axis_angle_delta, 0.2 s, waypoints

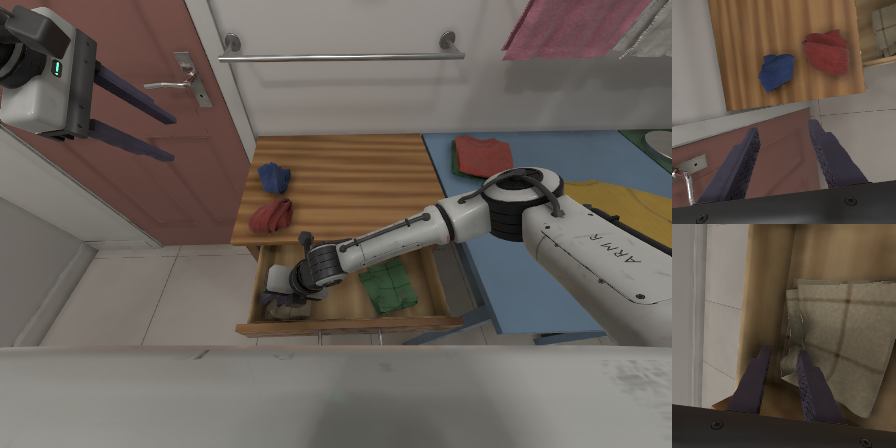R 299 162 743, -1 57 -82, 2 -82 -57, 32. L 493 307 1079, 46 -17 -87, -88 -2 -47, 60. Base. Head 0 56. Camera 141 0 1324, 56 0 -83, 0 -100 0

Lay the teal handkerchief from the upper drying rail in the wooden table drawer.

right position: 0.0 0.0 1.4
head: -0.1 -0.2
